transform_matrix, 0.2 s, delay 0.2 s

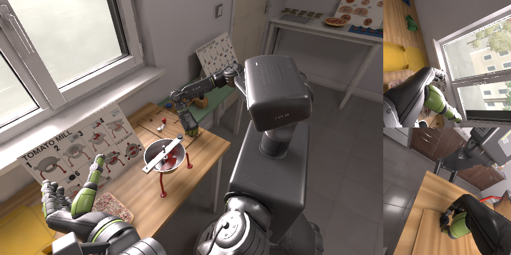R 395 -302 27, 1 0 -100, -84 54 -1, 10, tips 15 28 124, 16 63 125, 6 44 72, -10 40 64, -21 39 58. L 366 292 508, 65 -76 10, -73 -58 37, 96, tips 15 12 123, 21 -106 124, 4 -106 125, -13 -107 122, -28 -104 102. Base. Camera 63 401 841, 31 -64 -70, -92 -40 -3
right matrix: -0.539 -0.842 0.006 0.395 -0.842 0.539 -0.002 -0.302 -0.001 -0.006 -1.000 0.027; gripper: 0.010; thumb: 0.015 0.028 0.124; index: 0.016 0.063 0.125; middle: 0.006 0.044 0.072; ring: -0.010 0.040 0.064; little: -0.021 0.039 0.058
left matrix: 0.224 -0.728 0.647 0.366 0.310 -0.576 -0.756 0.292 0.924 0.370 0.097 0.508; gripper: 0.096; thumb: 0.015 0.012 0.123; index: 0.021 -0.106 0.124; middle: 0.004 -0.106 0.125; ring: -0.013 -0.107 0.122; little: -0.028 -0.104 0.102
base: 0.000 0.000 0.000

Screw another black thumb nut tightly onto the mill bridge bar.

right matrix: -0.539 -0.842 0.006 0.395 -0.842 0.539 -0.002 -0.301 -0.001 -0.006 -1.000 0.039; gripper: 0.000; thumb: 0.016 0.046 0.119; index: 0.018 0.046 0.120; middle: 0.006 0.044 0.067; ring: -0.010 0.040 0.059; little: -0.020 0.040 0.055
left matrix: 0.224 -0.729 0.647 0.366 0.310 -0.577 -0.756 0.292 0.924 0.370 0.096 0.508
